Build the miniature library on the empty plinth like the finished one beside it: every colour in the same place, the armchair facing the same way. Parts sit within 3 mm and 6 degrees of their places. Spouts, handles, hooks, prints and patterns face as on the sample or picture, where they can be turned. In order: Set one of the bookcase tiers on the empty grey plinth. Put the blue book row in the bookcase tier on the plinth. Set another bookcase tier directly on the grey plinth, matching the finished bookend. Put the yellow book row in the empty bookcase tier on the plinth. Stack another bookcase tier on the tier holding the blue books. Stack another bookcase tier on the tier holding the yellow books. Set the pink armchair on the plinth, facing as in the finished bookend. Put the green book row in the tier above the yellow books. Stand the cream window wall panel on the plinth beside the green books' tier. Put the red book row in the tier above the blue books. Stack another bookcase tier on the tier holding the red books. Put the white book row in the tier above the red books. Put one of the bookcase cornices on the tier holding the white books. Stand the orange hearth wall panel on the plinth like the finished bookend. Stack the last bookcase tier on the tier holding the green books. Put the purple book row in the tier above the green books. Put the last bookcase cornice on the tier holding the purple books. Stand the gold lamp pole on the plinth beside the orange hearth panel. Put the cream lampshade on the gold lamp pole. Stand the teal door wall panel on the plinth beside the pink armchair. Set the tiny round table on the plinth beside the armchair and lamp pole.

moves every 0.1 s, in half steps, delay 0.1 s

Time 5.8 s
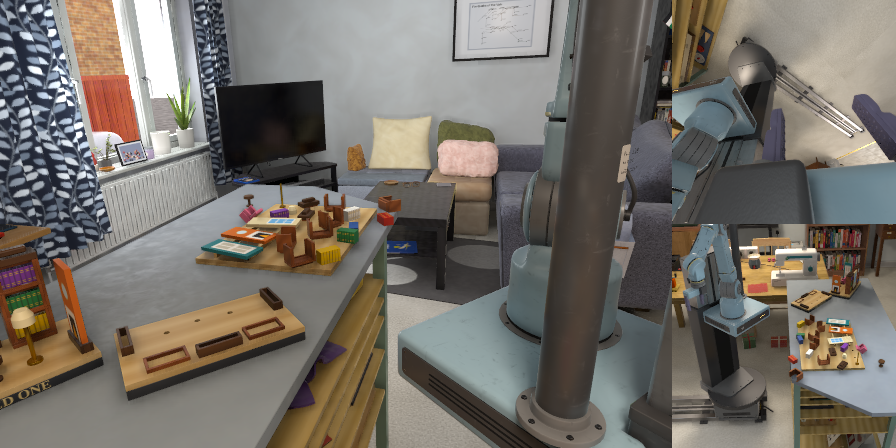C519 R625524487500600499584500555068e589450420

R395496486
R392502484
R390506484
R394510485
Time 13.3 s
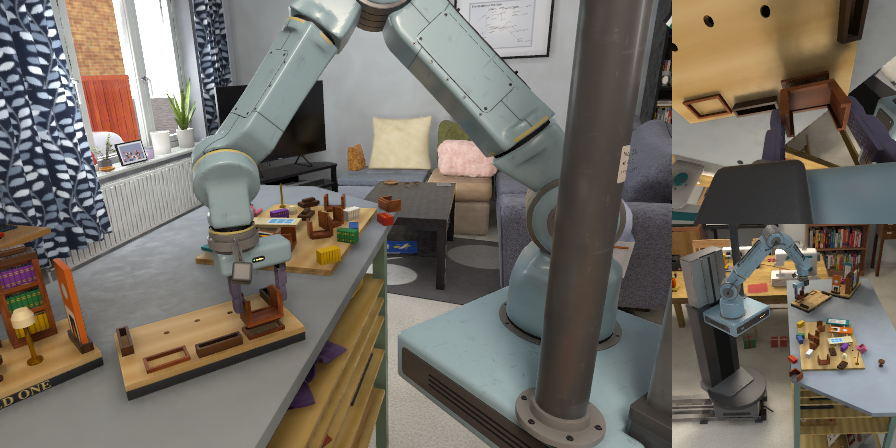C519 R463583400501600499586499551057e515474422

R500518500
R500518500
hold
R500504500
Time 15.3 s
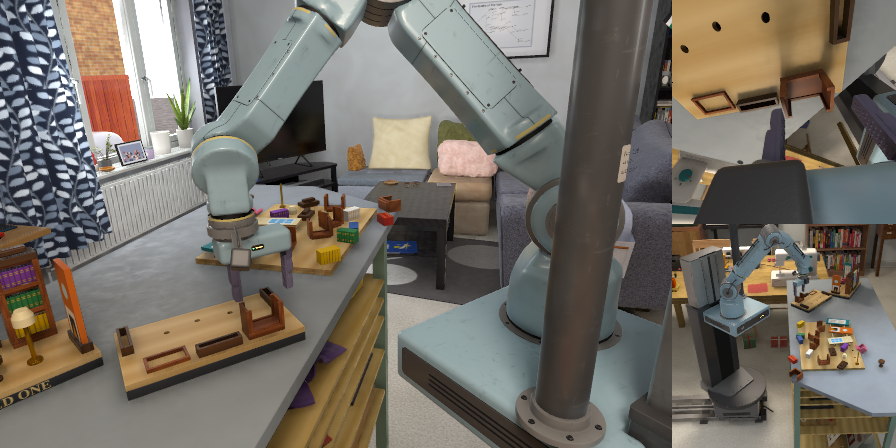C519 R464577403501600499587499549060e521470425

R535486595500514500500
R537494600500516500500
R538498604500516500500
R538498604500516500500
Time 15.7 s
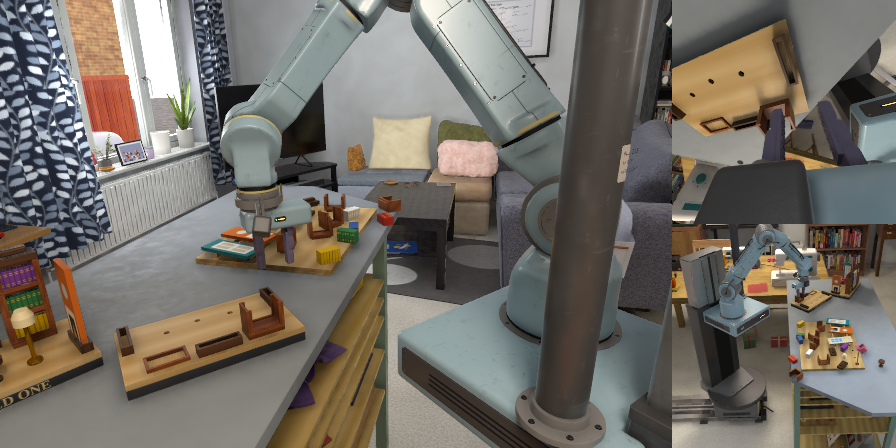C519 R472574424501600499592500538035e531467433

R537502606500516500500
R538504604500516500500e536500545
R538504604500514500500
R540504605500514500500
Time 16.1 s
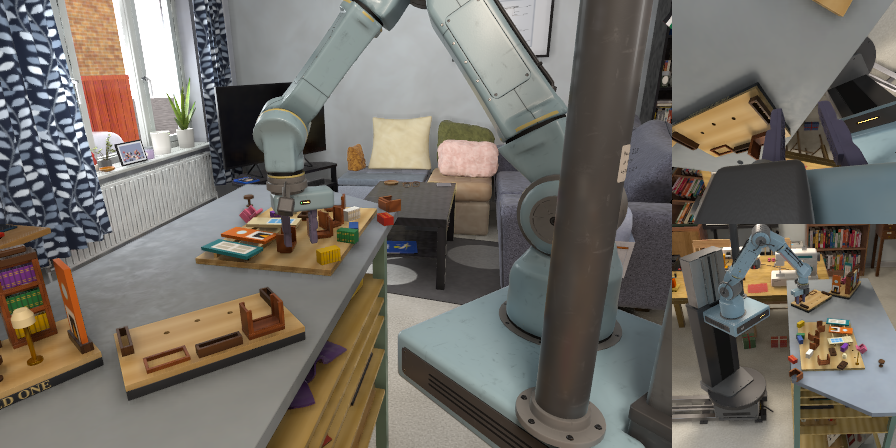C519 R480574447501600499596500527035e539466443

R539506603501516498500
R538506604503516499500
R538508604502516501500
R539508603500516500500
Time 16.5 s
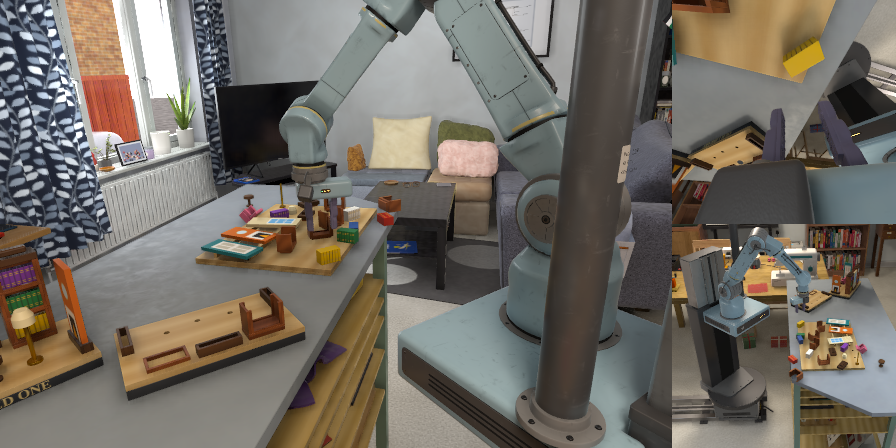C519 R489576469501600499599499516035e544468451

R540510605500516500500
R537512606500514500500e526524550
R539514603500514500500e523528552
R538518598502514501500e518530548
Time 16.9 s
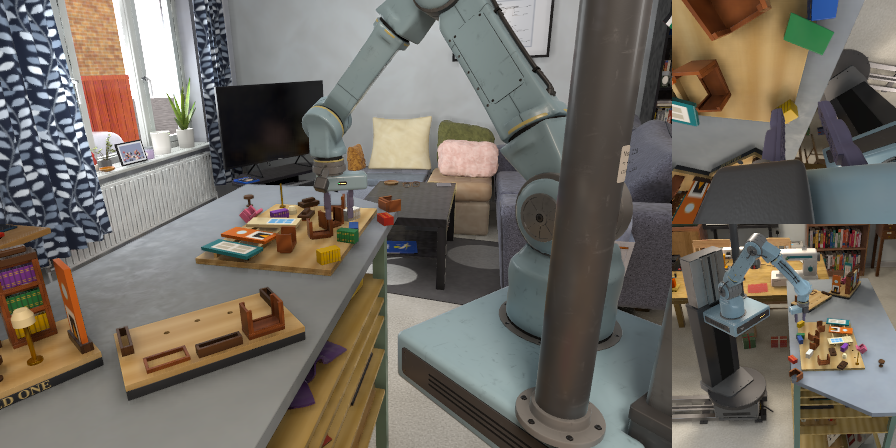C519 R496577489501600498600500506035e548472460

R531524586502514501500e511530543
R524530564500510500500e504532539
R513532538500506500500e499526529
R505530516e495518517
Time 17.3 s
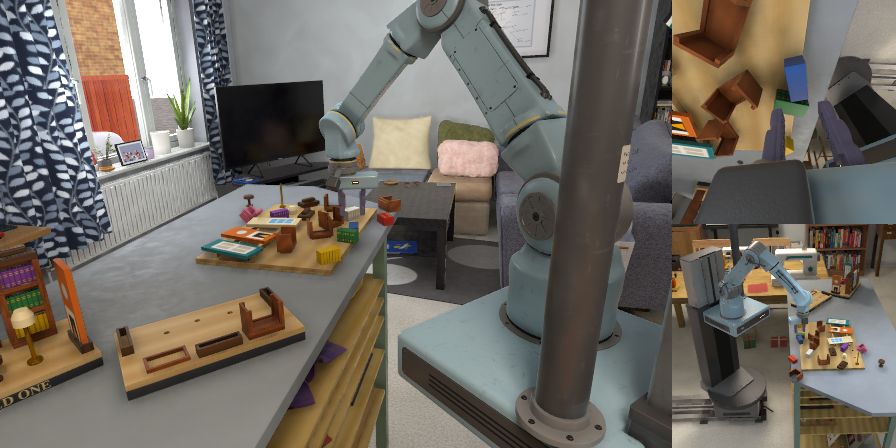C519 R503583507500600498600500497035e551479469

R499518502e496510507
hold
hold
hold
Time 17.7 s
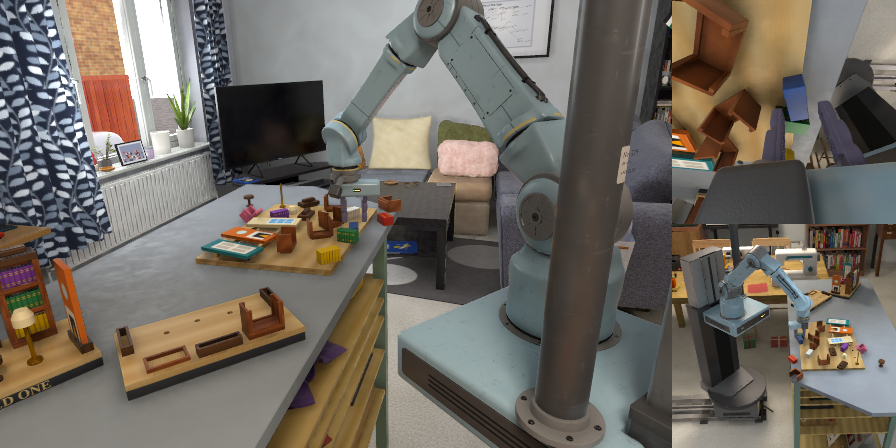C519 R504587510500600499600500495035e550481472

R500500500
hold
R500504500
R500514500
R501524498500502500500
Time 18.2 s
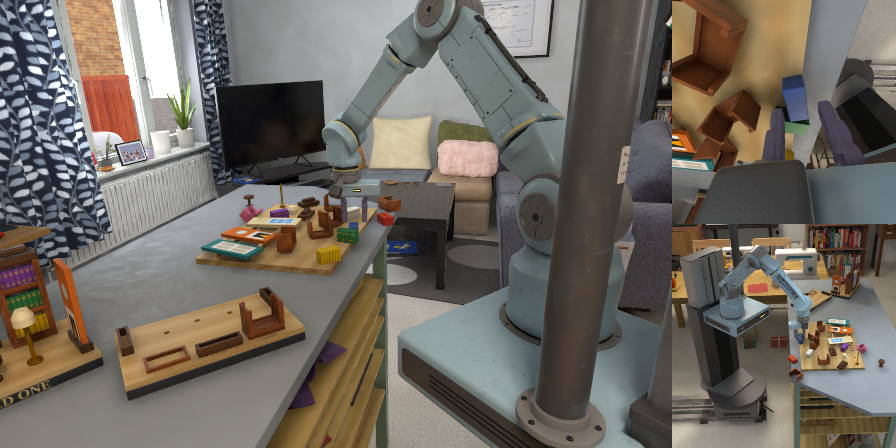C519 R504587510500600499600500495035e550481472

R503530499
R502528501
R500522500
R501514498500500500485
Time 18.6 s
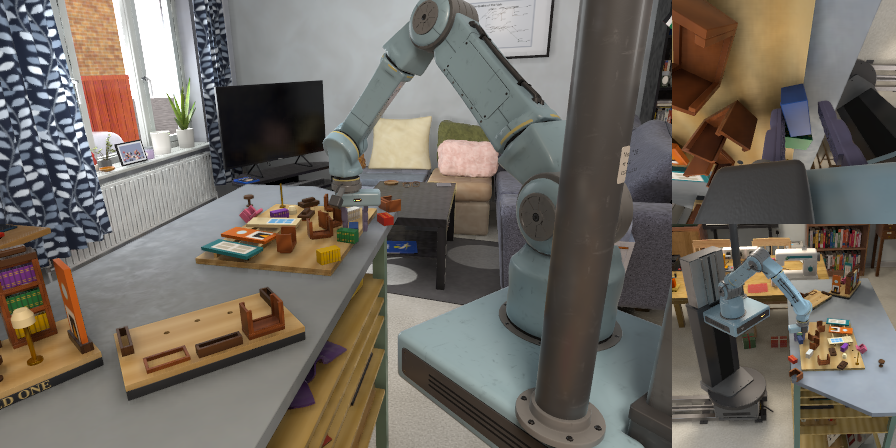C519 R504593509500600499600500495035e549484474

R504506499
hold
hold
hold
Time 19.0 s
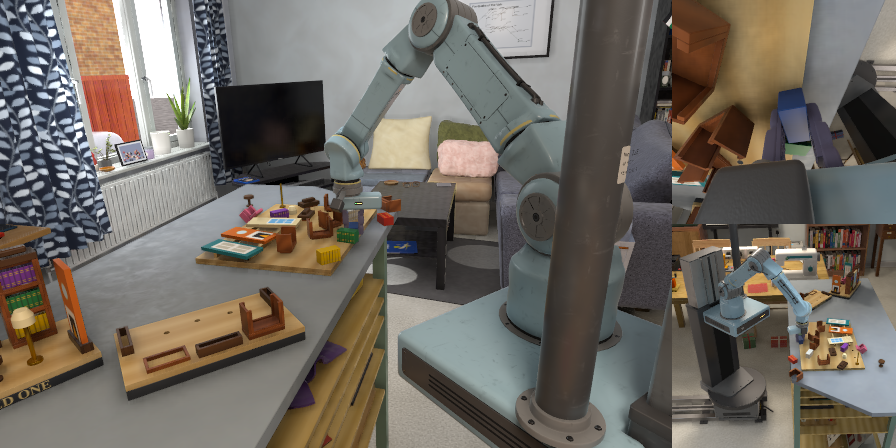C519 R504594509500600499600500495022e548485474

hold
R502500501500500500496
hold
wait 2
R498480499
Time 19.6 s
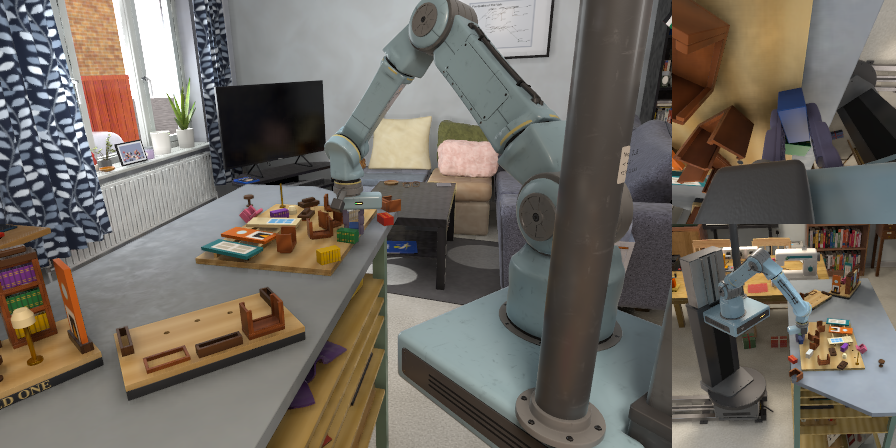C519 R505595509500600499600500495022e549485474

R497460495500502500500
R495442482500508500500
R488434465500516500500
R476434442501522498500
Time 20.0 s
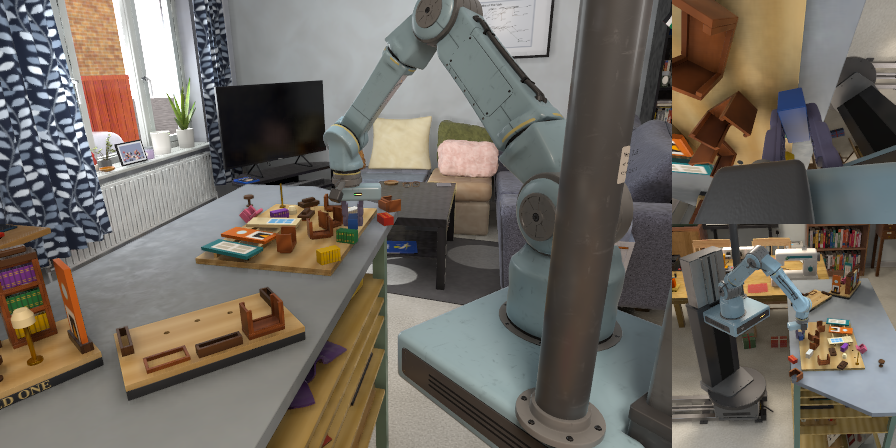C519 R504585507500600499600500490022e550478468

R471442421501524498500
R469456412500524500500
R467464406500526500500e491464443
R464470402498526499500e490470444
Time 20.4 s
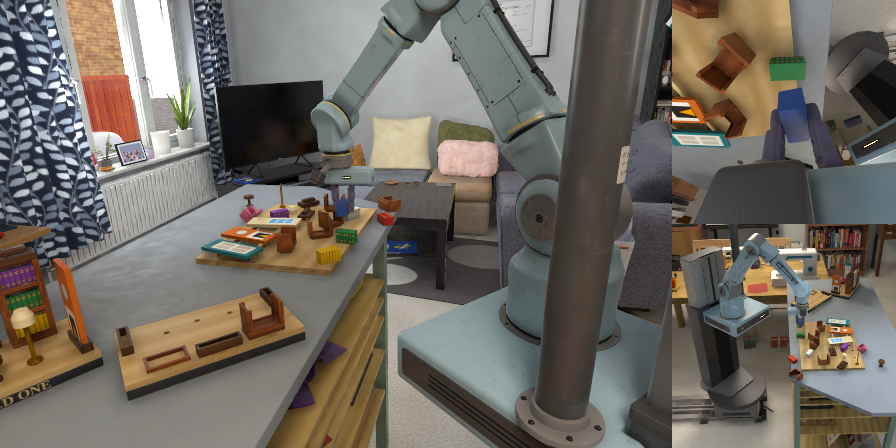C519 R498574490500600500596500472022e548468453

R464476402498524499500
R465480401500524500500
R466484401500524500500
R465486401499524502500
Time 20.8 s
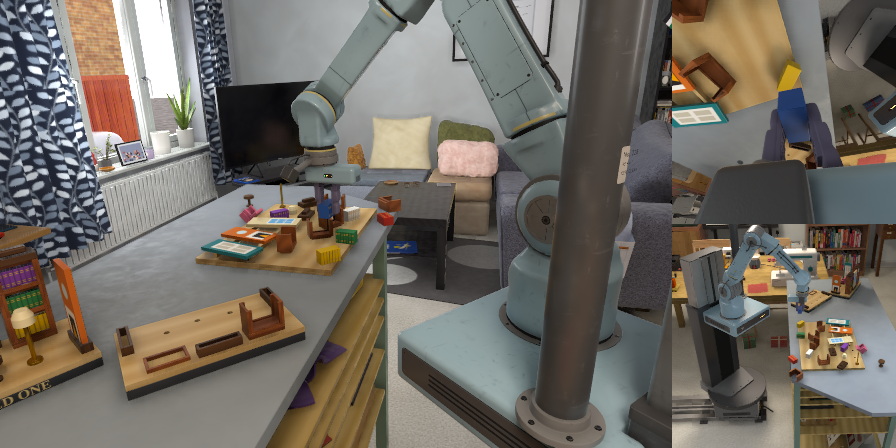C519 R490568468501600500589499454022e544463441

R465488401500526500500
R466492401498526499500
R465494399498524499500
R465496401500524500500
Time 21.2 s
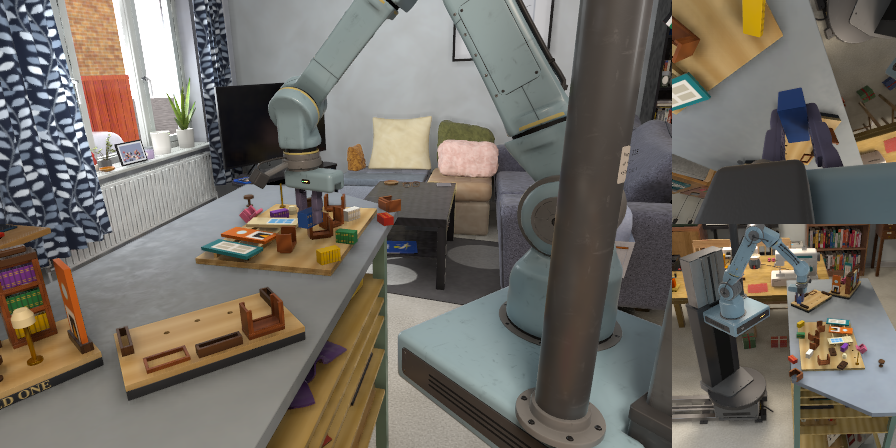C519 R482566447501600499579499438022e540461429

R465498399500526500500
R465502399500526500500
R466508401500524500500e470506467
R468516404498524499500e465512470
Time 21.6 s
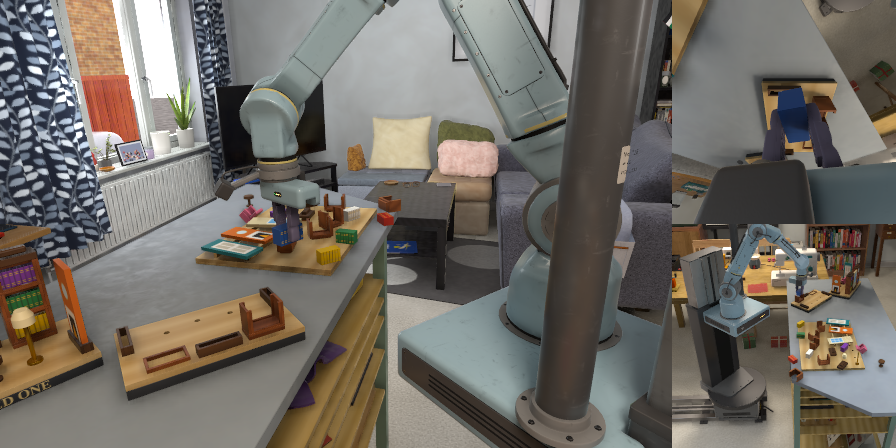C519 R475566427501600500567499426022e536461422

R471524413497524501500
R476538431500520500500
R484544457500514500500
R492542479
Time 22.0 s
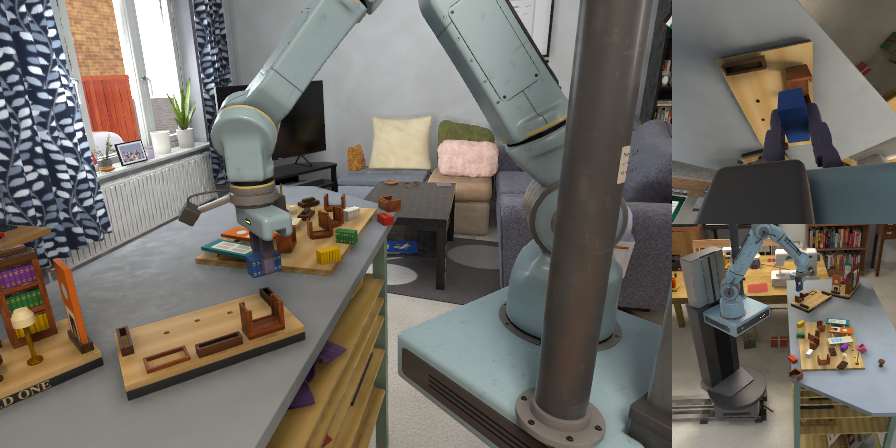C519 R468573408501600500552499415022e525466414

R498532493
R500518500
hold
hold
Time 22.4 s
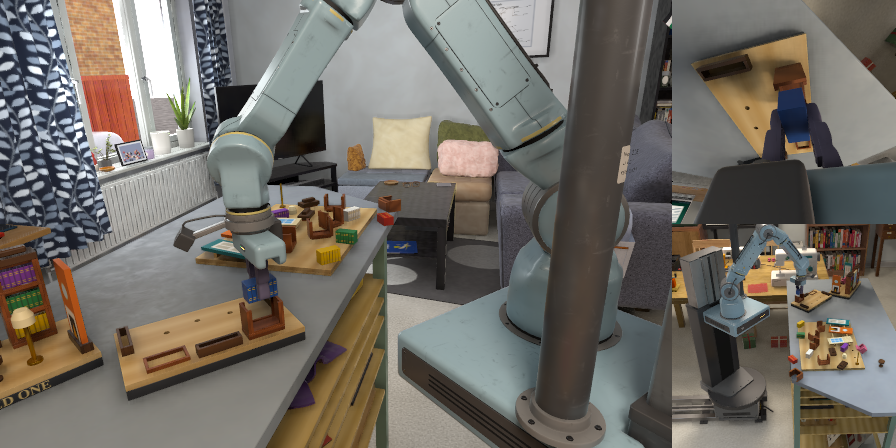C519 R468579406501600499551499414022e522467414

hold
R500504500
R499508497499502502500
R499514497
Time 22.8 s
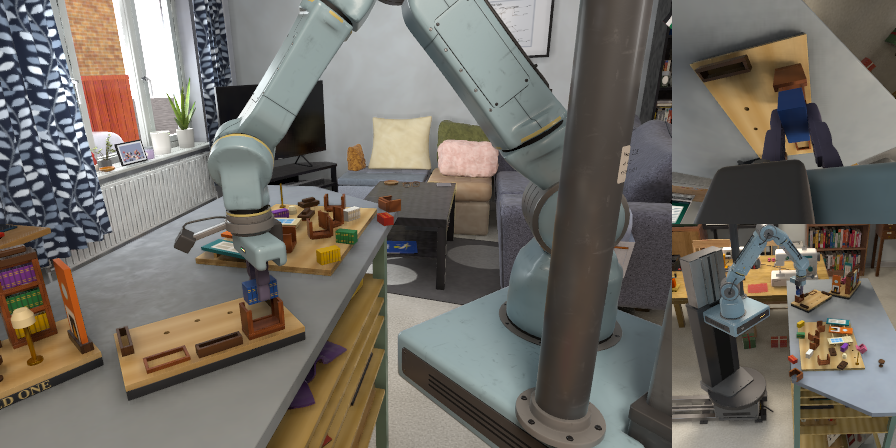C519 R468580406500600499550499414022e522468413

R500520500
R500530500
R500536500
R500534500
